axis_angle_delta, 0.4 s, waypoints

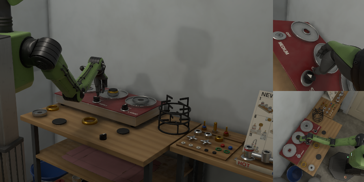R 694 -116 921, -1 0 -100, 99 10 -1, 46, tips 15 16 125, 24 77 125, 6 77 126, -10 40 66. Base. Camera -1132 -932 1559, 91 29 -30, 31 -95 2

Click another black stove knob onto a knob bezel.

position: -0.4 -1.1 -1.0; rotation: -0.04 -0.13 -0.99 1.9; gripper: 4.6; thumb: 0.0 0.0 0.0; index: 0.0 0.0 0.0; middle: 0.0 0.0 0.0; ring: 0.0 0.1 0.0
base: 0.0 0.0 0.0
